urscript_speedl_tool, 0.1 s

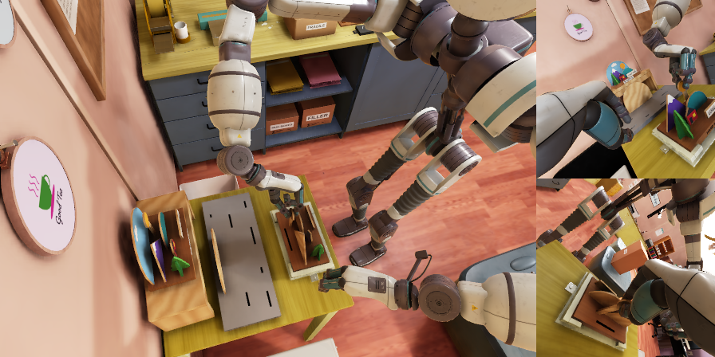R 81 926 463, 22 87 -44, 97 -17 15, 0, tips 21 47 153, 24 70 155, 9 56 79. L 180 892 239, -45 88 15, 88 46 -9, 13, tips 21 -41 153, 30 -74 155, 6 -75 154. Base. Camera 1039, 1 85 53, 100 -1 0

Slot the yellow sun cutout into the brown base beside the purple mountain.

speedl(in_tool([0.000, 0.000, 0.000, 0.00, 0.00, 0.00]), a=5) # right
rq_move(254) # right
set_thumb([0.006, -0.023, -0.001]) # right
set_index([-0.002, 0.028, 0.003]) # right
set_middle([0.000, 0.000, 0.000]) # right
speedl(in_tool([0.000, 0.000, 0.000, 0.00, 0.00, 0.00]), a=5) # left
rq_move(227) # left
set_thumb([0.000, 0.000, 0.000]) # left
set_index([0.000, 0.000, 0.000]) # left
set_middle([0.000, 0.000, 0.000]) # left
set_base([0.000, 0.000, 0.00])
